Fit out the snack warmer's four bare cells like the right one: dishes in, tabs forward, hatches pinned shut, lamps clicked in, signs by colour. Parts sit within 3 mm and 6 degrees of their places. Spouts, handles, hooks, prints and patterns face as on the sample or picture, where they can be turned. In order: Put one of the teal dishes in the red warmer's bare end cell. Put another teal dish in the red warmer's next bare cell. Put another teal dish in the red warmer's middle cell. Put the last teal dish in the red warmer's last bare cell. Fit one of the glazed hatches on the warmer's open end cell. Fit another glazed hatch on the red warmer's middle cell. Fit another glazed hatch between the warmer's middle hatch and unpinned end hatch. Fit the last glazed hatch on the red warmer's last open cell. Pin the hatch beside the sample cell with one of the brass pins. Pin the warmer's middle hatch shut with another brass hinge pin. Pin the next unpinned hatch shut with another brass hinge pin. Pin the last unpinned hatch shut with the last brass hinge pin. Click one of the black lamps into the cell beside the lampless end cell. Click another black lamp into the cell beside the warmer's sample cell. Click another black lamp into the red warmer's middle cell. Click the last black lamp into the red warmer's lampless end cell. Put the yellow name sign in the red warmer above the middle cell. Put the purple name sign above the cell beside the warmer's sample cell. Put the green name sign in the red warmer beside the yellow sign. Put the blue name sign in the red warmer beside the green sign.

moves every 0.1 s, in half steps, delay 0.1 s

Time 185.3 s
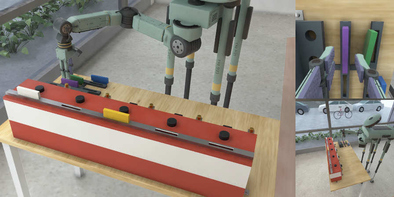C534 R409711610500600499536501593034e482657663

R500520500
R500534500
R501542502502500499500
R503538501
R502526499500500500466
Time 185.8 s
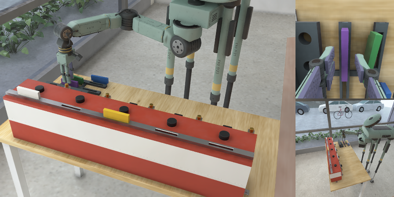C534 R409719610500600500536500593034e482660663

R500514500
hold
hold
hold
R500500500
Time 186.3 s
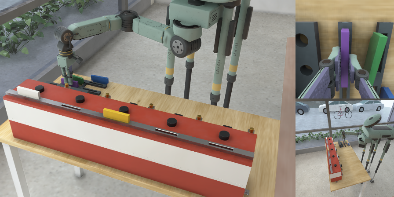C534 R409721610500600500536500593011e482662664

hold
hold
hold
R500488500
R499470498
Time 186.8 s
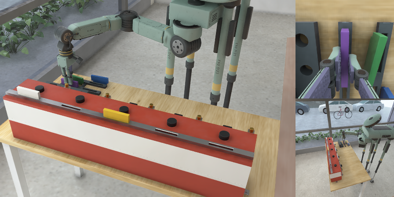C534 R409721610500600500536500593011e482662664

R503446491
R509432477
R514426457
R519424439
R524426418
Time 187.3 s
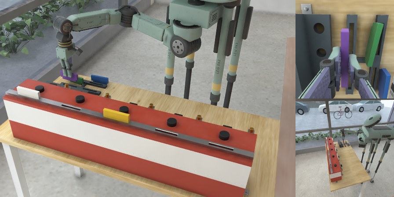C534 R411706604500600500536500593011e481655662

R530426405
R533426395
R532430394
R534432390
R535432387
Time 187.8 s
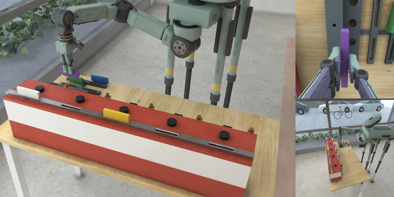C534 R419687578500600500536500593011e475644649

R535434387
R531436389
R532438387
R531442385
R531448382
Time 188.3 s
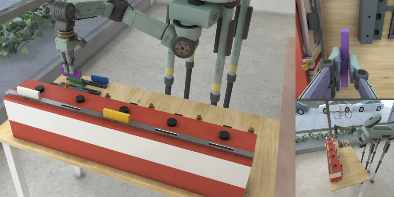C534 R428670549500600500536500593011e470634628

R531452378
R528460377
R524470378
R520488373
R516504373
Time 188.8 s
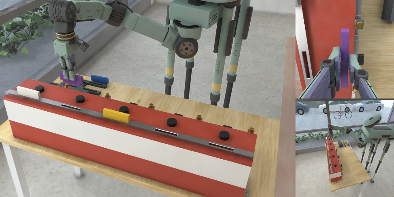C534 R435659517501600500536499593011e470628598

R513516387
R509520410
R504524445
R500524471
R496516491
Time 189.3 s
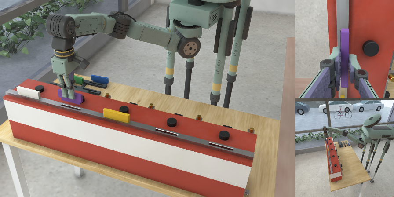C534 R438664494500600500536500593011e476631571

hold
hold
hold
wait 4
R501508502
R503514501498500501500
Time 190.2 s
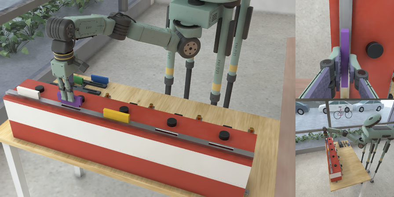C534 R438665493500600500536500593011e476632570

R503520501
R501518502
R500518500
R500516500
hold
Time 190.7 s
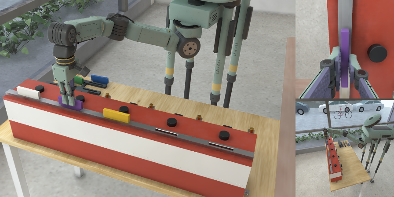C534 R438670493500600499536501593011e474634573

R500502500
hold
hold
R500500500500500500510
R500500500500500500509
hold
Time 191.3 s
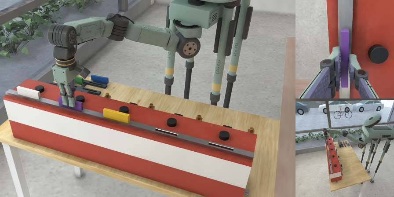C534 R438671493500600499536501593012e473634573

hold
hold
hold
R500494500500500500514
R500482500
R501470504
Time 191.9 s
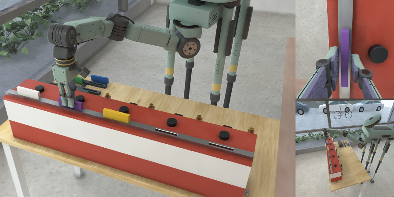C534 R438670493500600499536501593022e473634573

R500460510
R495462528
R491474554500502500500
R485490585
R482502609500504500500
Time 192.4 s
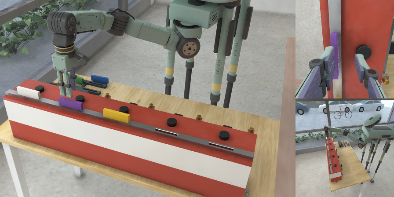C534 R437662501499600499537501593034e474630577

R480512617501504497500
R479522626501504497500
R478530624e493508621
R479536623502502499500
R479540618502504499500
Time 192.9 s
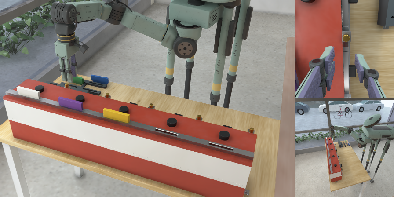C534 R432667532499600499539501592034e468630609

R477546617
R477550617501504497500
R479552616
R478552614502504499500
R477554609
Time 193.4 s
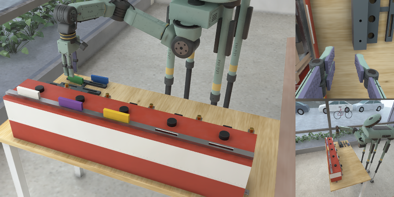C534 R426679563500600499542501591034e471637636

R477558609502504499500
R479562611
R480562610500504500500
R481560607
R477562609501504502500
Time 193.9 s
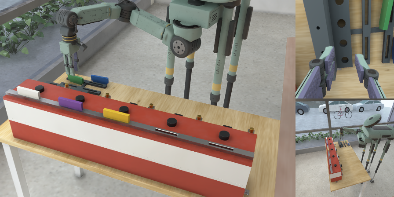C534 R421695591500600499545501589034e479646656

R478560607
R481554597502502499500
R483548586502502499500
R487536562
R491526544501502502500
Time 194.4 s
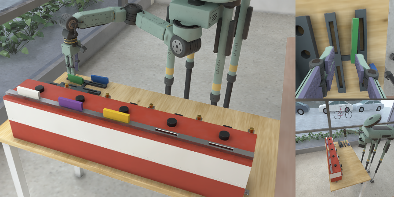C534 R416709617500600500547500589034e488655669

R496512522
hold
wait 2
R500500500
R500502500
R500508500
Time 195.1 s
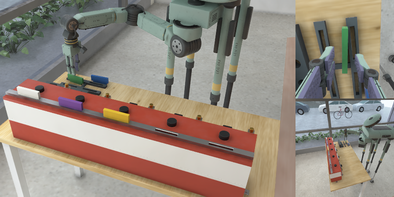C534 R415711621500600500547500588034e490657671

R500518500
R500534500
R500544500
R500538500
R500524500500500500466
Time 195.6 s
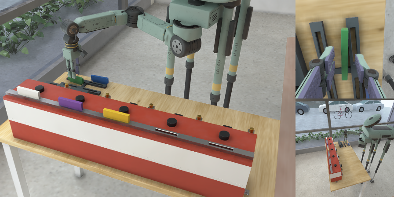C534 R415718621500600500547500588034e490660671

R502514499
hold
R500502500
hold
hold
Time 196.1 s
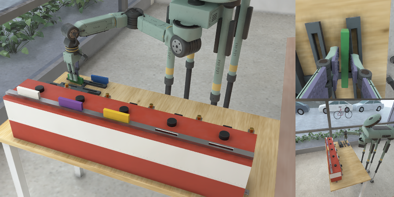C534 R415721621500600500547500588014e490661671

hold
hold
hold
R500486500
R501472497
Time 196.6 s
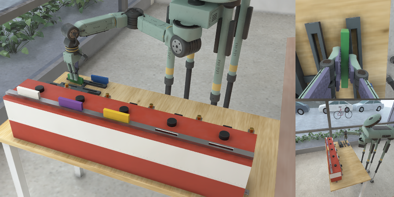C534 R415721621500600500547500588011e490661671

R507458488
R518452476
R532448452500498500500
R548450429
R559454412501498497500
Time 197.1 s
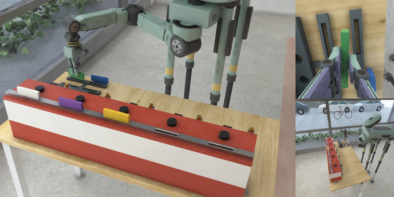C534 R418711615499600500547500588010e490656671

R566456402501498497500
R567458399499498498500
R569458398
R570456397499498498500
R570458400499496498500
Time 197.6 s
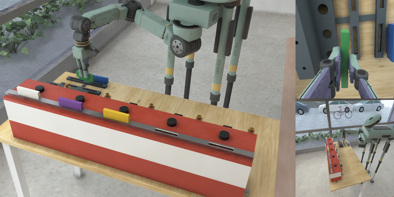C534 R435699590500600500545500589010e485648665

R569458398
R569458398500498500500
R569458398500498500500
R569458398
R569458398499498498500
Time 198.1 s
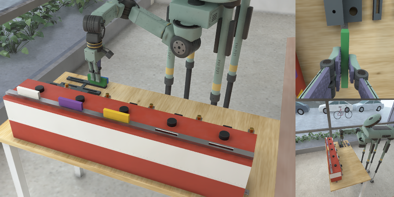C534 R453688564500600501543499590010e477639650

R569458398
R569458398499498498500
R569458398497496499500
R567460399e481488397
R569462398e485492392
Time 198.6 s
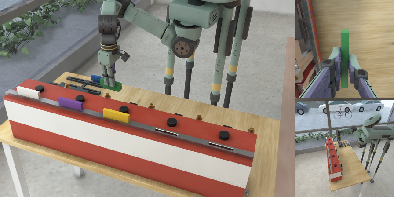C534 R471677537500600500541499591010e471629626

R567464399500498500500
R570462397
R570466397498498501500e510494382
R570468397498498501500e513506380
R571472394499496498500
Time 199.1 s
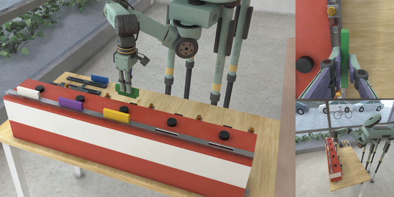C534 R490668510500600501540500592010e471626596

R570474392
R569480395498498501500
R569486395
R570492392498498501500
R566500395
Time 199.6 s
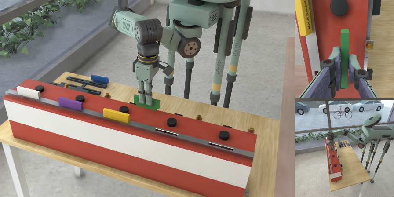C534 R508662483500600501538499593010e482624565

R556508411497498499500
R546512428
R526516453
R515520473498498501500
hold
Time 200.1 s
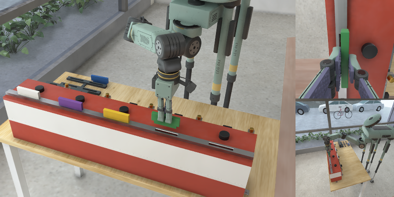C534 R522663462501600501537499593010e497627545

R499504498
hold
hold
R500508500
R500514500
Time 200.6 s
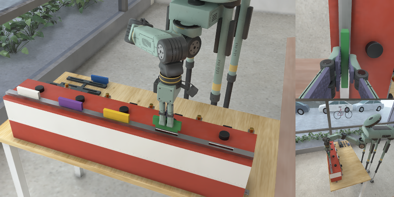C534 R523665460500600500536500593010e498627544

R500518500
R500520500
R500520500
R500516500
R500508500
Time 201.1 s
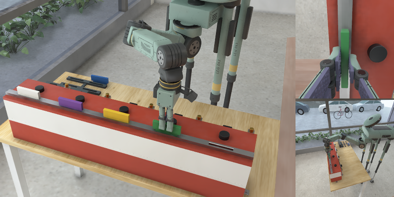C534 R523670460500600500536500593010e496629544

hold
R500500500
hold
R500500500500500500510
R500500500500500500509
hold
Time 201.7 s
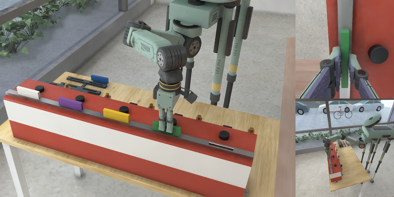C534 R522671460500600500536500593012e496630544

hold
hold
Re508480504
Re514464510
Re518456512
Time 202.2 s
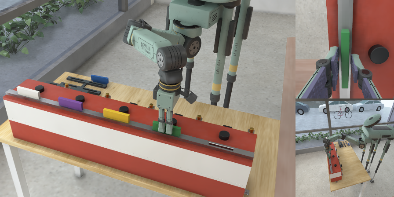C534 R522671460500600500536500593020e496629545

Re519458511
R500492500500500500514
R500482500
R499468503e498506497
R496452508e492514496
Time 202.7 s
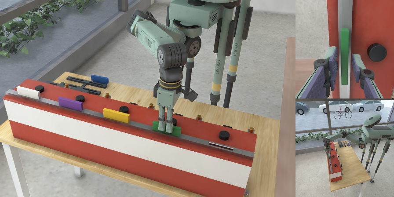C534 R523668460500600500536500593028e500621547

R486454526e475516510
R474470554e457506536
R460490580
R452510597e422514584
R449526610e415526596
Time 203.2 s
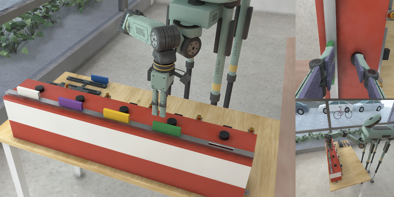C534 R516661473500600500536500593034e492622554

R447534611502498499500
R445538615
R446538614
R445542615
R445542615
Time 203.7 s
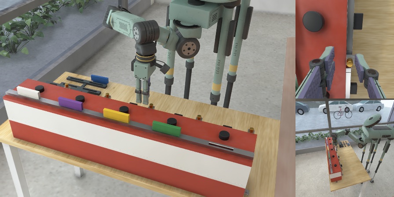C534 R503670502500600499535501594034e473628582

R448540612502498499500e476524618
R448542612e486522625
R448540612e495528624
R448540612e502536621
R446540614503498501500
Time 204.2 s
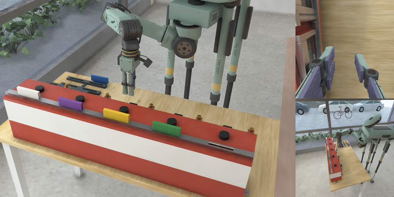C534 R489680531500600499535501594034e467635614

R445540612
R445540612502498499500e522566611
R446540614e531572610
R448540612
R447540611
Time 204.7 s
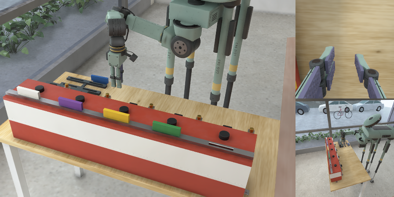C534 R475690561500600499533501594034e472651646

R445540612503498501500
R446540614
R448540612
R445540612
R446538609
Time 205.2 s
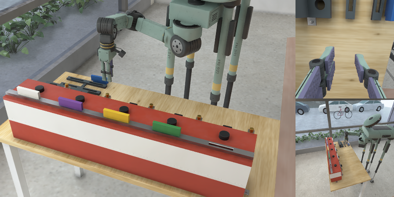C534 R461701590500600500532500595034e488664670

R445538612501498502500
R452534600
R457530587e540542524
R466524567e522558507
R477516545e509560496
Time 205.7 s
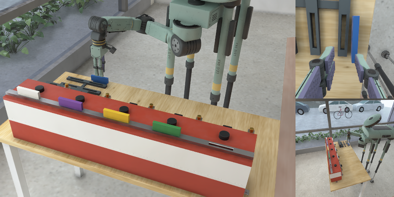C534 R449710616500600499532500595034e504674682

R487508523e499538491
R494504509e499522496
Re499508498
hold
hold
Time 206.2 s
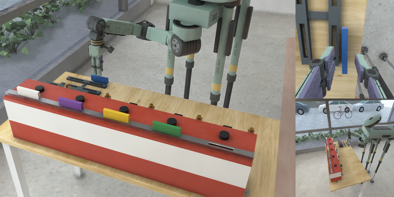C534 R446711621500600500532500595034e505683681

hold
hold
R501498497
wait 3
R500510500
R500520500
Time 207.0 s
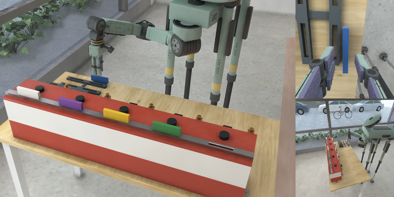C534 R446711620500600500532500595034e504683681

R500534500e506536494
R501542502e505554487
R500538500e504544488
R500526500500500500466e507528496
R500514500e501518494
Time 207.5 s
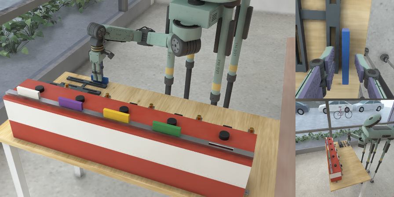C534 R446720620500600500532500595034e506692679

Re500518493
R500502500
hold
hold
hold
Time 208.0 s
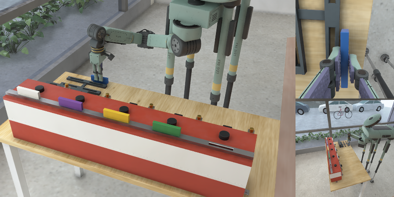C534 R446721620500600500532500595011e506695678

hold
hold
R500488500e497480507
R502474499e494466509
R508458490e492444513
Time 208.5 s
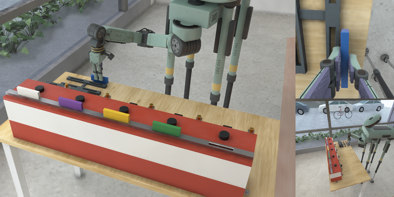C534 R446720620500600500532500595011e506694679

R516450474e491424516
R535450448e487402513
R551454425e482384505
R564458406e478360493
R569462398e470376477
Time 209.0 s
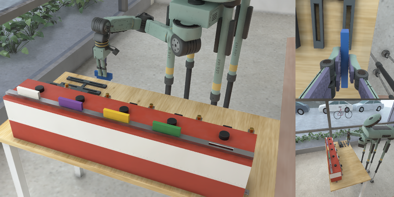C534 R454708608499600501532499595011e503672681

R572462393499502498500e456410460
R573460390e443442447
R573464393e439458438
R571462394e436456427
R572462393e437452417
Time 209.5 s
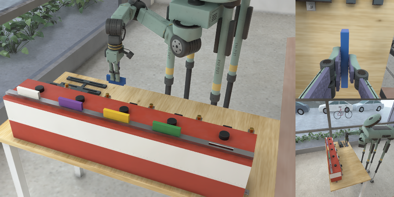C534 R473698581500600501532499595011e491649670

R572462393e441448405
R571462391497502499500e439464392
R571462391
R571462394
R571462391499500498500e460468365
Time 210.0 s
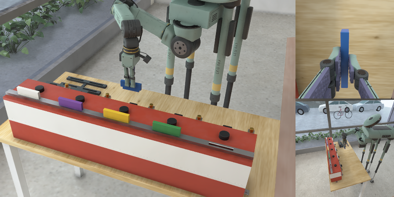C534 R492688553500600500533500594011e475637644

R570464392e465486362
R571464394e479484362
R571462394e488492358
R571462394497502499500e504488362
R571464394e520478368
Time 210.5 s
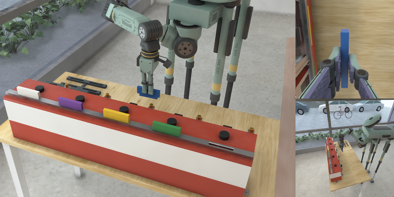C534 R510678525500600501533499594011e468630608

R569464395e528492363
R571462394e535498366
R569468395e548488378
R571466394498502501500e564478387
R572468393e572480393
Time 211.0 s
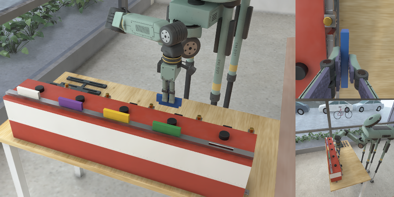C534 R529669498501600501534499594011e476627573

R571470391
R570472392
R570476390
R570480390
R570488390497502499500
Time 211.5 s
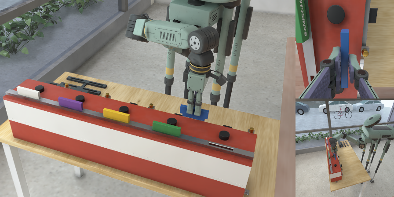C534 R548662470500600501535499594011e498624546

R570496392
R560508406
R548514421
R530520448
R513520472
